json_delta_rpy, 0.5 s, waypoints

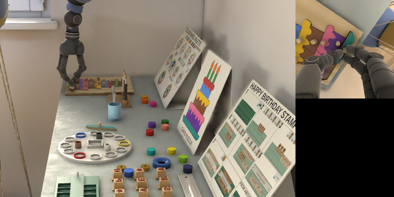R 412 233 56, -6 -1 -100, -93 -36 6, 2, tips 0 -15 176, 15 12 178, -15 7 177. Camera 291 -1867 648, 21 93 -31, 98 -21 2

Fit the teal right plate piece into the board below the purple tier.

{"arm": {"position": {"x": -0.4, "y": -1.8, "z": -15.8}, "rotation": {"roll": 0.0, "pitch": 0.0, "yaw": -0.2}, "grip": 0.00, "thumb": {"thumb_x": 0.0, "thumb_y": 2.0, "thumb_z": -0.7}, "index": {"index_x": 0.0, "index_y": -4.0, "index_z": -1.0}, "middle": {"middle_x": 0.0, "middle_y": -0.7, "middle_z": 0.0}}}
